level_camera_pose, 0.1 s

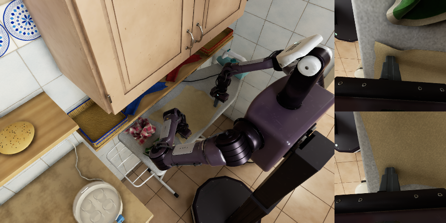R 302 1246 945, -12 99 -12, -73 0 68, 0. L 75 1245 711, 12 98 13, -73 0 68, 0. Base. Camera 2140, -1 81 58, 100 2 0
R576811486488599488427500568000 L519811428512598513427500568000 B500500500

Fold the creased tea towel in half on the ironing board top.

R576812486488599488427500568004 L519812427512598513427500568000
